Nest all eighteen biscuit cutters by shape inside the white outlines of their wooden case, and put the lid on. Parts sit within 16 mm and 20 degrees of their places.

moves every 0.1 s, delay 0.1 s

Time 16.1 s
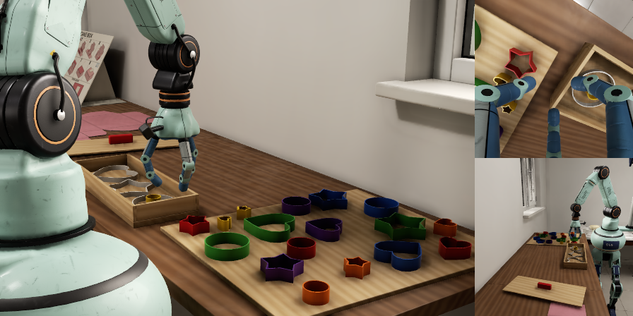C515 R468594566499600500452500588054t500464646i530517646m469518647e436463526

R536500449499504499500
R536501449499504500500
R537501448500505499500
R537500449499505499500
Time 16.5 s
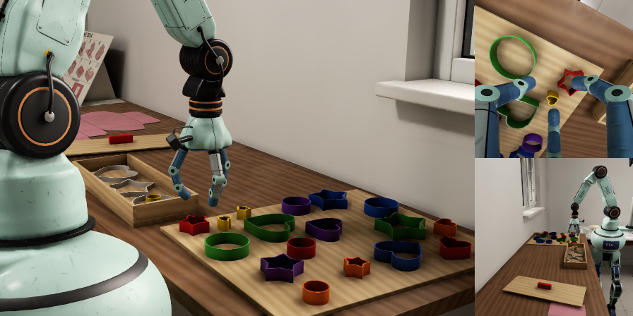C515 R482594546499600500457499590055t500464646i530517646m469518647e443461517

R537500449499505499500
R537501448499505499500
R536501448499504500500
R537501449499504500500
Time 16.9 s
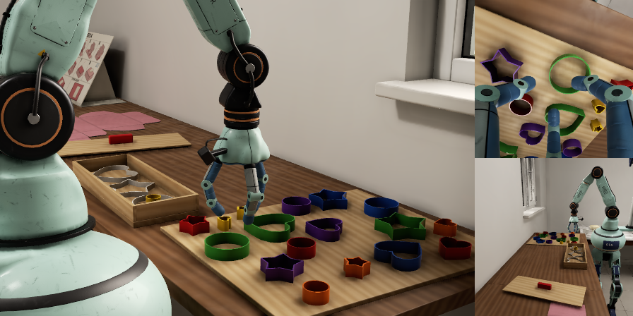C515 R499594524500600501464499593055t500464646i530517646m469518647e452460509

R538501448499505499500
R537502449499505499500
R537503449499504499500
R534509453499504499500
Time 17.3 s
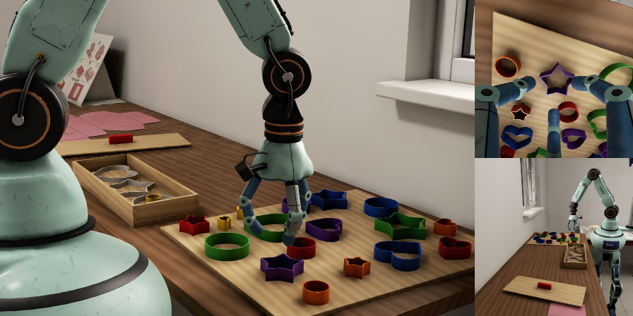C515 R517594499499600501471499596055t500464646i530517646m469518647e463463499

R529515460499504499500
R518519474499503500500
R509519488
R503512496499501499500
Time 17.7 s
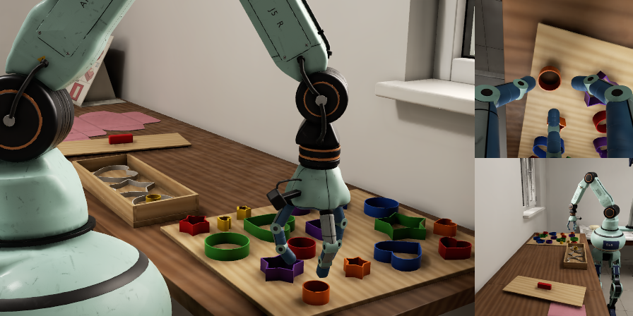C515 R527601484499600501476499597055t500464646i530517646m469518647e475468490

hold
R500500500
hold
hold
hold
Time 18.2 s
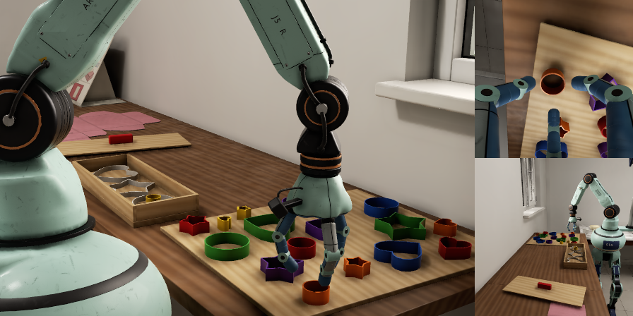C515 R528602484500600500477500597055t500464646i530517646m469518647e478470490

R500508499
R500516499
R500517499
R500514500
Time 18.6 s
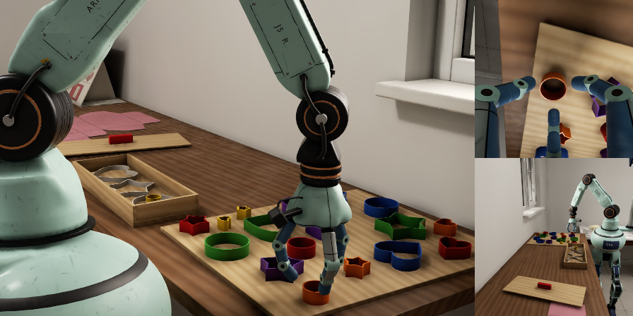C515 R528607484500600500477500597055t500464646i530517646m469518647e480472490

R500511500
R500509500t500504501i496498501m504497500
R500505500
R500502500t500505500i496498500m504498500
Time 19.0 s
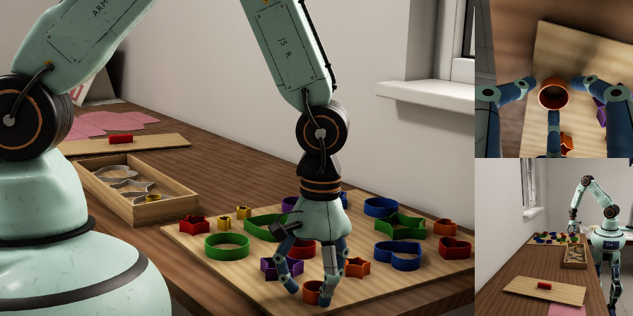C515 R528611483500600500477500597051t500466647i529517647m471517647e484475490

Rt500506500i495497500m505498500
Rt500506500i495497500m505498500
Rt500505500i495497500m504498500
Ri498499500m504497500
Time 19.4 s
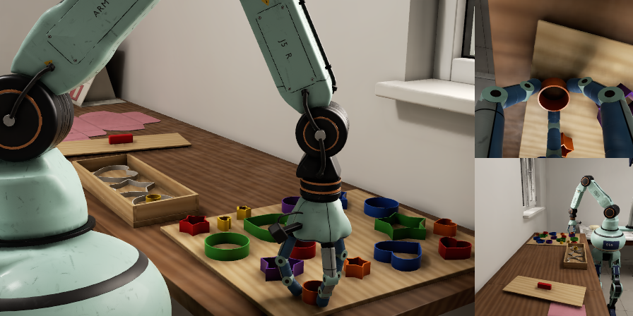C515 R528612483500600500477500597039t500473647i524514647m476514647e484475490

R500498500t500504498i496498498m504497498
R500488500t500506497i492495496m508496496
R498477502m507496497
R492471510
R486471520i493496498
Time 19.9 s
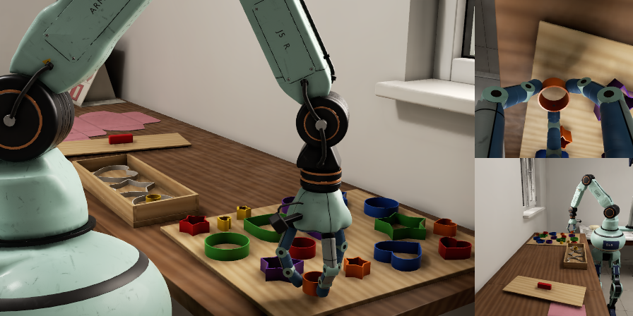C515 R528606484500600500477500597037t500474646i523513646m477513646e480472490

R478477533
R470484543
R465492549
R464498550500500501500
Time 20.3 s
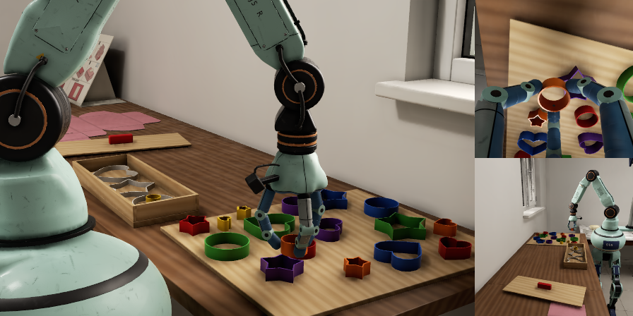C515 R518596497501600500477500597037t500474646i523513647m477513646e467464497

R464500551
R463500551
R463500551
R464500551
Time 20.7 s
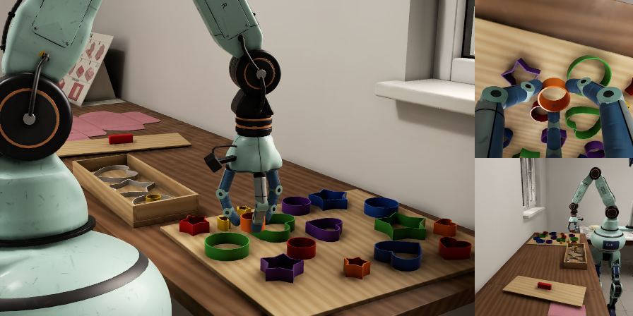C515 R502596519500600499477501597037t500474646i523513647m477513646e455461508

R464501551
R465500551
R464500551
R464501552
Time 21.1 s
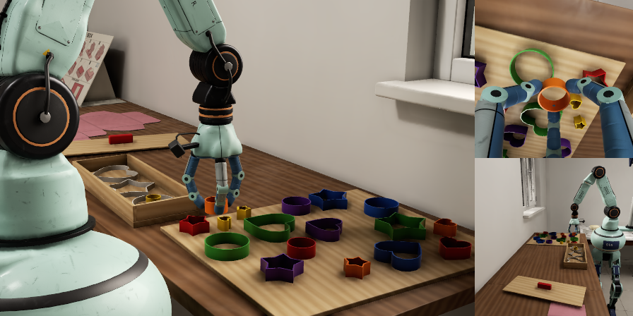C515 R486596541500600499477501597037t500474646i523513647m477513646e445461516

R464501552
R463501552
R464500552
R465501551
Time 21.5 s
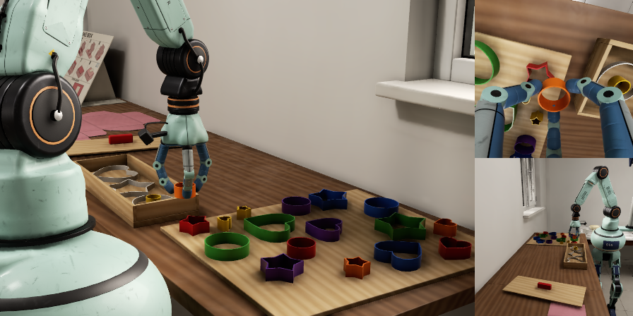C515 R469596563500600499477501597037t500474646i523513647m477513646e437463525

R467503547
R471506541
R481511528
R490514515
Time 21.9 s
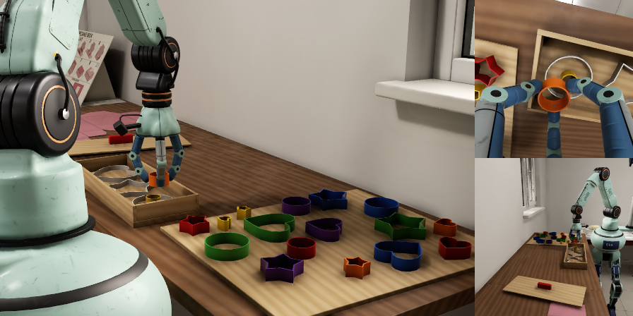C515 R456596581500600500477500597037t500474646i523513647m477513646e432468534

R497510506
hold
hold
R500500500
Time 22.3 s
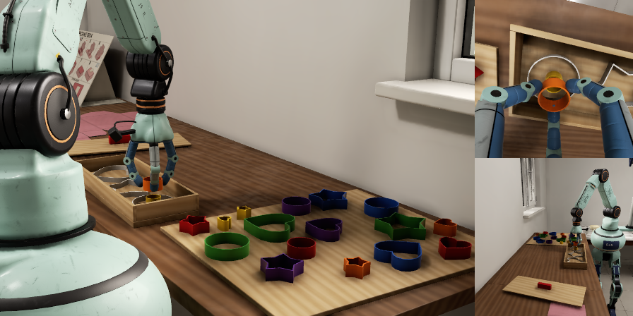C515 R452601587499600500477500597037t500474646i523513647m477513646e432471538

hold
R500503501500500501500
R501507501
R501509500
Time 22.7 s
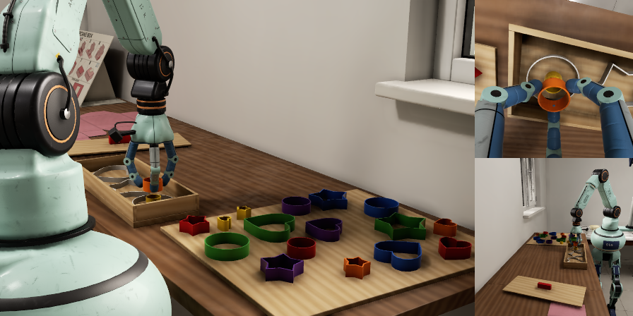C515 R452601588498600500477499597037t500474646i523513647m477513646e432471538

R501510500t500505499i492496497m508497498
R500509500
R500507500
R500508500
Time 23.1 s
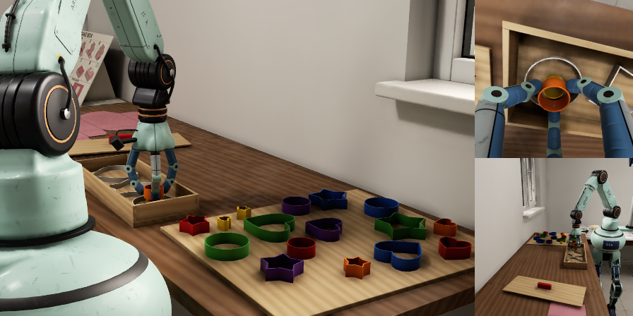C515 R453605588498600500477499597037t500474646i523513647m477514647e433473541

R499510499
R499510500
R500509500t500504499i494497498m506497498
R500506499t500501499i498499499m502499499
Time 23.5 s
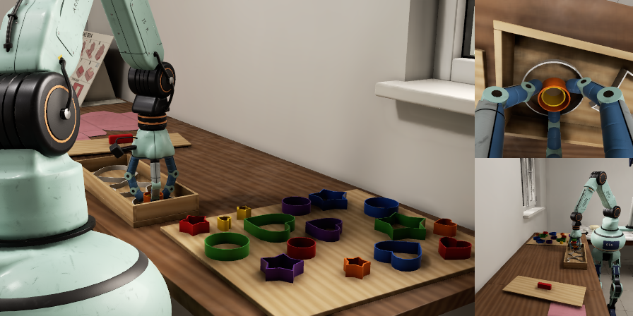C515 R452610588498600500477499597037t500474647i523513647m477514647e434475543

Rt500499500i501501500m499501500
Rt500497500i503502500m497502500
Rt500496500m497502500
Ri502501500
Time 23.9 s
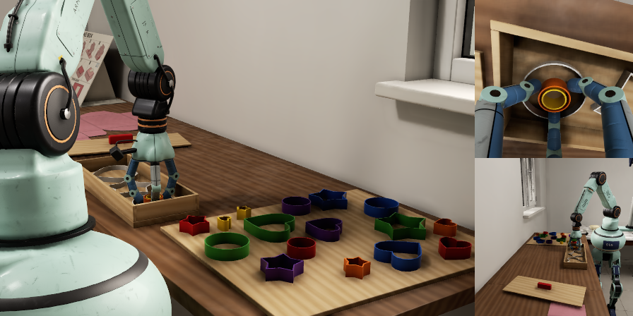C515 R452610587498600500477499597041t500472647i525514647m475515647e434476544

Rm499500500
hold
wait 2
R500489501
R502478500
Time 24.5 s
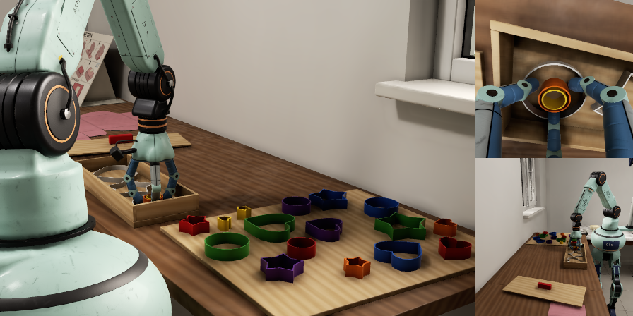C515 R452611587498600500477499597045t500469646i526515647m474515647e434476544

R508472497500501500500
R517471495500503500500t500504500i497498500m503498500
R530475491500503500500t500503499i495497498m504497498
R541483487499504500500t500503500i497499500m503498500
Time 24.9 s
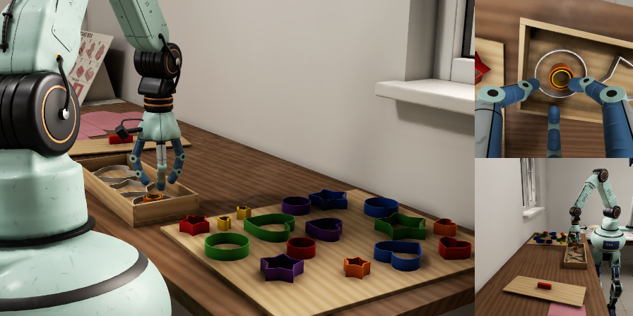C515 R458598586498600501479499598042t500471646i525514647m475515647e433470537

R548491484499504499500t500503499i496498499m504498499
R553496483500504499500t500499501i501501501m499501501
R555500482500505499500t500500501i501500501m499501501
R553504483499505499500
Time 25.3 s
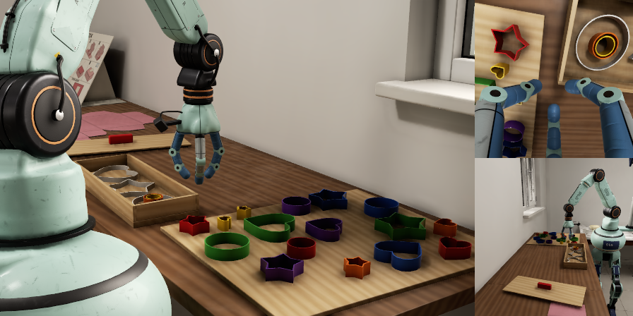C515 R480594579499600501485499599037t500473646i522513646m477513646e442469532

R547510485499504499500
R539515487500503499500
R524517492500502499500
R511517496500502499500
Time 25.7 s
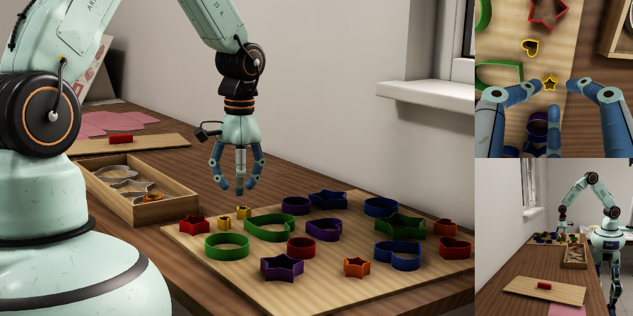C515 R499599572499600500491500600038t500473647i524513647m476514647e454473532

R502511499
hold
R500500500500500499500
hold
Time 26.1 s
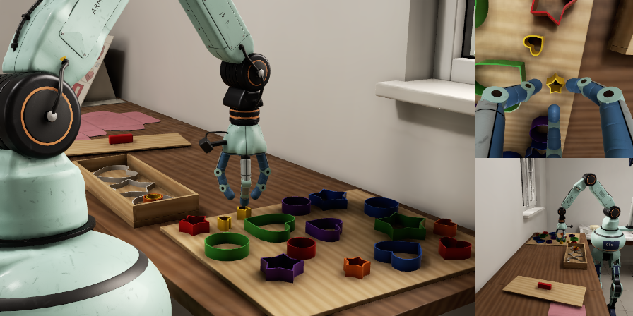C515 R500603572500600500492500600038t500473647i524513647m476514647e457476534

hold
R498507502
R497514502
R498516502
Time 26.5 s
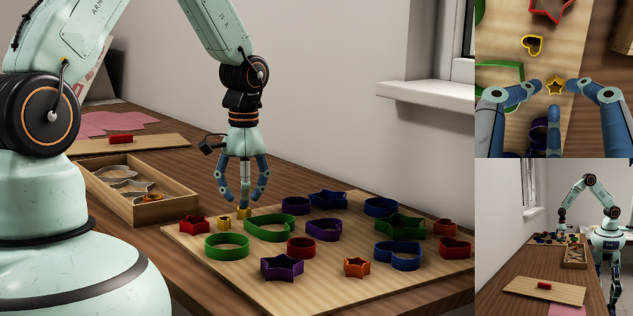C515 R500605572500600500492500600038t500473647i524513647m476514647e458476534

R499514500
R500511500
R500508500t500506500i495497500m505497500
R500504500
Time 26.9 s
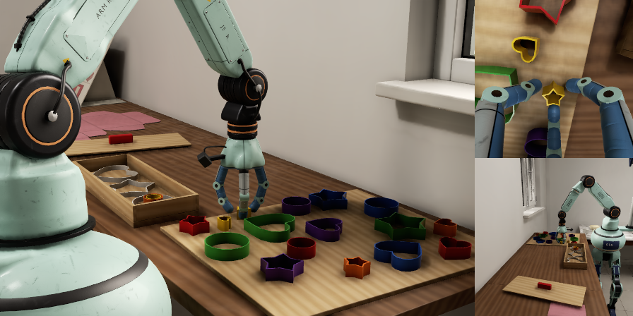C515 R500610573500600500492500600038t500473647i523513647m476514647e459480537

R500502500t500506500i494497500m505497500
Rt500506500i494497500m505497500
Rt500506500i494497500m505497500
Rt500506499i494497499m505497499
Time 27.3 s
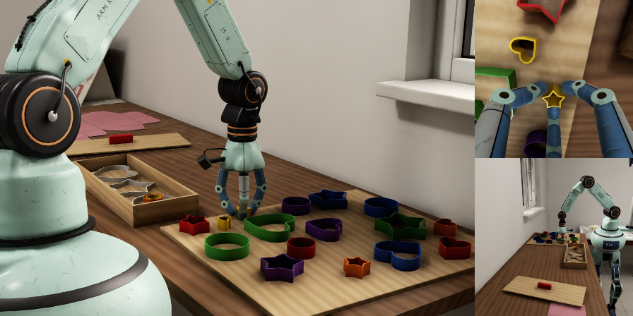C515 R500611573500600500492500600023t500482647i517510647m482510647e460480538

Rt500503499i496498498m503498498
R500499500t500505497i493496496m508495496
R499488500500499500500t500506497i492496496m509494496
R497476502500497500500i494498497m509494495
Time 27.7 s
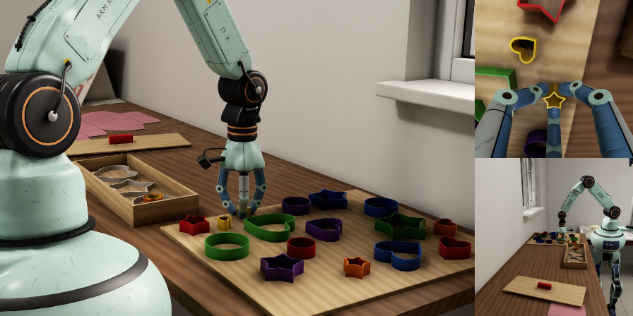C515 R500610573500600500492500600019t500484647i514507646m483510647e460480538

R489470507500495500500m508494496
R479471514499493500500i495500498
R465478522499491500500
R455487529500489501500
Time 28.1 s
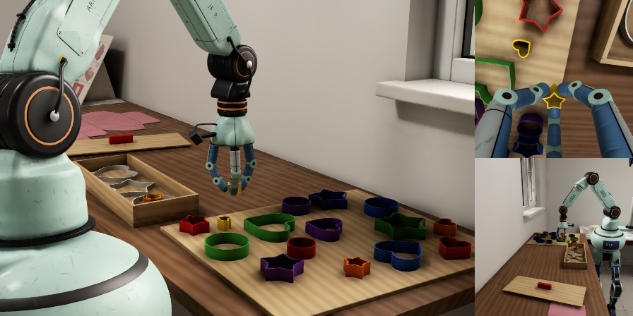C515 R493598577501600500484500599018t500484646i513507646m483510647e453474534

R449494532500488501500
R447498534500488501500
R447500534500488501500
R446500535500488501500
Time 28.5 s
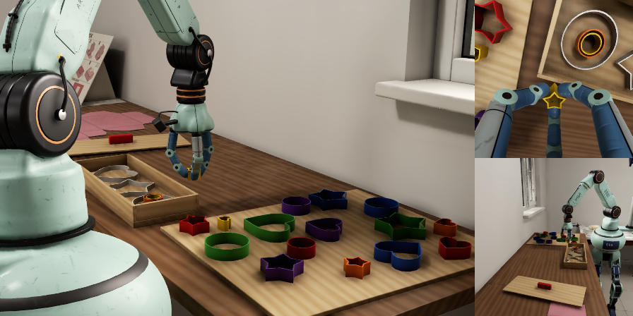C515 R470596591500600500466500594017t500484646i513507646m483510647e441472537

R445501534500488501500i495501499m507493496
R447501533500489500500
R452503531500489501500
R458506527500490501500
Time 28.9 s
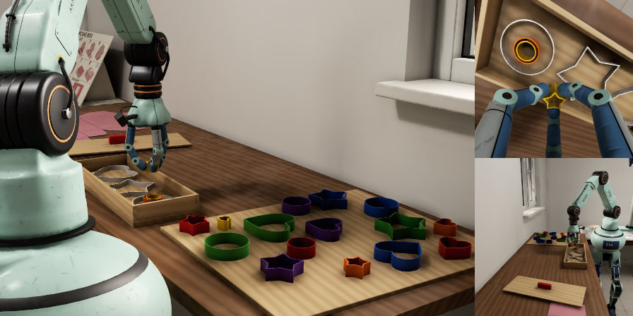C515 R447596605501600499450501587018t500484646i513508646m482510647e430475544

R473511517500493501500
R486514509501496501500
R495509504
R499503500
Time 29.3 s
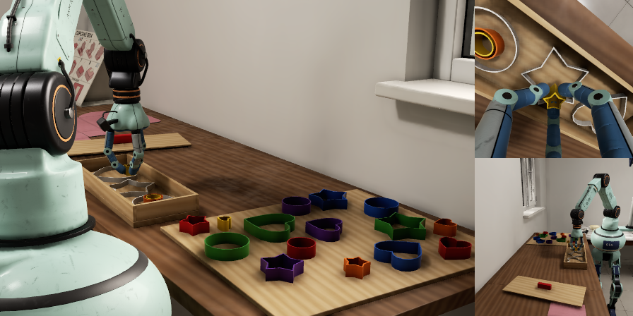C515 R436601612500600499442501582018t500484646i513508646m482510647e425480549

hold
Rt499504498i496501498m509494495
R500501500500499500500
R500505500502494500500
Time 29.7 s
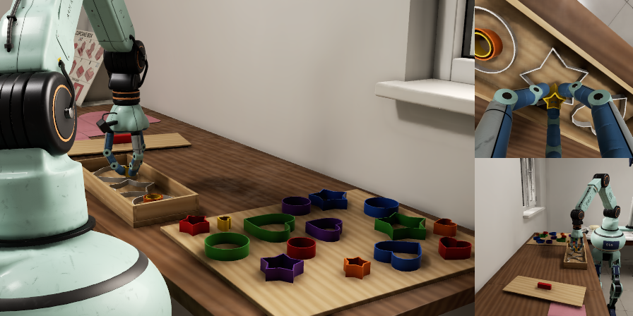C515 R436601612500600499442500582018t500485646i513508646m482510647e424481549

R500510499503490500500
R500512498502493500500
R500513499
R500512500
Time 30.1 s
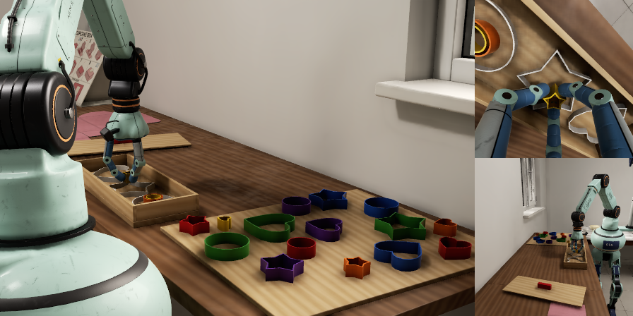C515 R436605612500600502434498576018t500485646i513508646m482510647e425481550

R500512500
R500509500
R500506500t500503499i497500500m507495497
R500503500t500501500i499500500m502498499
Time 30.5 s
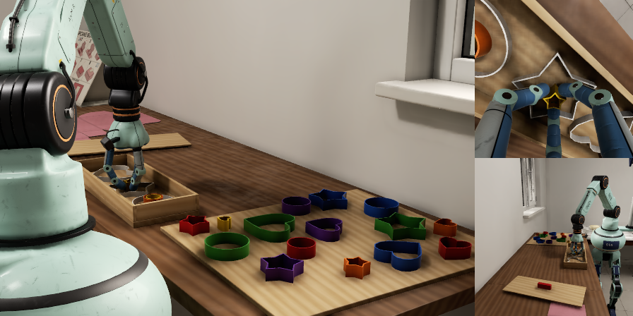C515 R436609612500600502435498576018t500485646i513508646m482510647e425484553

Rt500499500i501501500m499500500
Rt500497500i503502500m497502500
Rt500495500i504503500m496502500
Rt500492500i506504500m495503500
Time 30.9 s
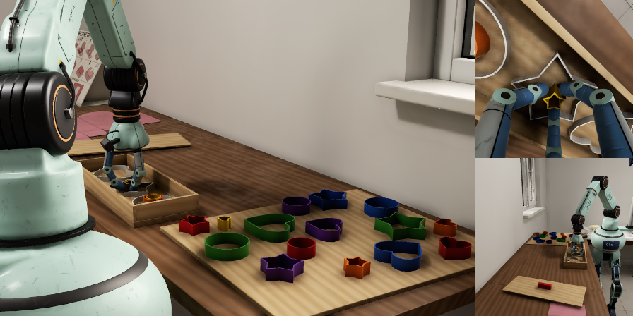C515 R436610612500600502435498576023t500482646i515509646m480511647e425484553

Ri505503500m498501500
Rm501500500
hold
Ri501500500
hold
